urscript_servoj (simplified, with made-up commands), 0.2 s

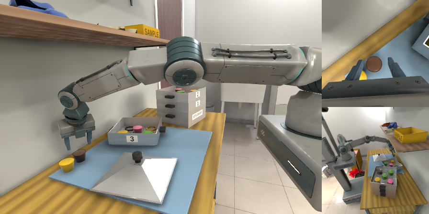R joints -18 80 -43 40 27 51 43, 836 -7 78, 30 -30 -91, -70 -72 0, 63. Torso joints 538. Camera 402 543 382, 18 -95 -27, -98 -18 -4
servoj([-0.3072, 1.3914, -0.7450, 0.6927, 0.4657, 0.8988, 0.7580])
rq_move(109)
set_torso([0.538])

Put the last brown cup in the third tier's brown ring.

servoj([-0.3083, 1.4065, -0.7528, 0.6684, 0.4644, 0.9044, 0.7879])
